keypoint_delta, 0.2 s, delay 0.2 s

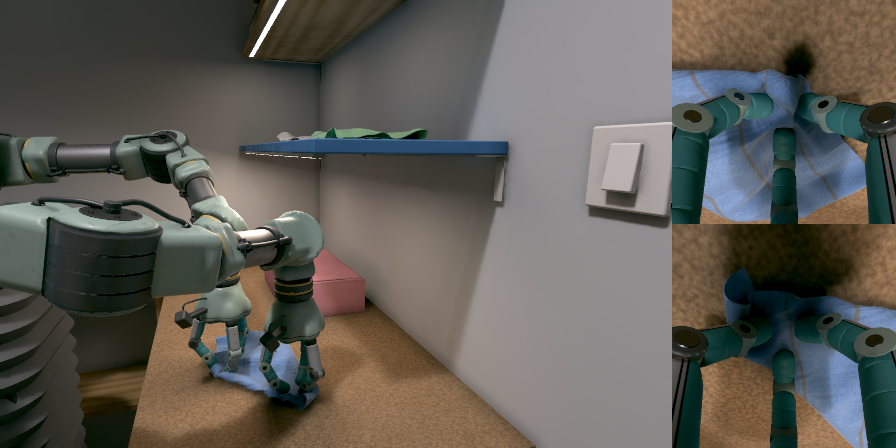R -62 372 623, 1 100 1, -68 0 73, 19, tips 0 -18 144, 15 9 145, -15 8 144. L -193 372 689, 0 100 0, -100 0 -5, 20, tips 0 19 145, 16 -9 144, -16 -9 144. Base. Camera 385, 0 17 99, 100 -1 0

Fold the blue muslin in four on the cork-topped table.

R498505501494501504501500497t500503500i494497498m505497498 L502505499504500501495500501t500498501i497501499m503501499 B500500500
